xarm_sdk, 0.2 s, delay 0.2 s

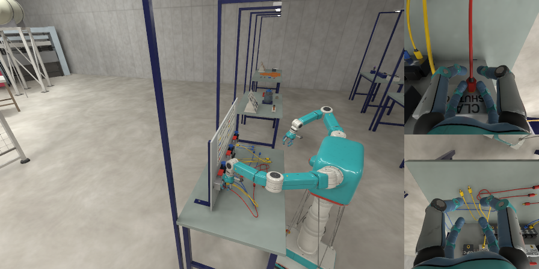R 403 -302 257, 25 7 -97, 45 88 18, 44, tips 0 -29 124, 29 0 123, 0 28 123, -29 0 123. L 595 463 209, 15 6 -99, -88 47 -10, 29, tips 0 22 122, 20 0 122, 0 -21 122, -22 0 122. Base. Camera 86 1409 1230, 53 -70 -48, -81 -59 -2
right.set_servo_cartesian([403.0, -302.4, 257.2, 169.3, 10.6, 151.0])
right.set_gripper_position(295)
right.move_thumb(0.0, -28.7, 123.5)
right.move_index(28.6, 0.0, 123.4)
right.move_middle(0.0, 28.4, 123.4)
right.move_ring(-28.7, 0.0, 123.1)
left.set_servo_cartesian([595.1, 463.3, 208.7, -174.0, 7.3, -117.6])
left.set_gripper_position(198)
left.move_thumb(0.0, 22.0, 122.2)
left.move_index(20.3, 0.0, 122.1)
left.move_middle(0.0, -20.8, 122.2)
left.move_ring(-22.0, 0.0, 122.4)
base.move(0.0, 0.0, 0.0)

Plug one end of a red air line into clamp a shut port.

right.set_servo_cartesian([403.7, -302.3, 256.9, 169.4, 10.6, 151.0])
right.set_gripper_position(294)
right.move_thumb(0.0, -28.8, 123.5)
right.move_index(28.7, 0.0, 123.4)
right.move_middle(0.0, 28.2, 123.4)
right.move_ring(-28.8, 0.0, 123.1)
left.set_servo_cartesian([596.9, 463.5, 208.2, -174.1, 7.1, -117.5])
left.set_gripper_position(275)
left.move_thumb(0.0, 25.0, 123.2)
left.move_index(25.3, 0.0, 123.1)
left.move_middle(0.0, -28.9, 123.4)
left.move_ring(-24.7, 0.0, 123.0)
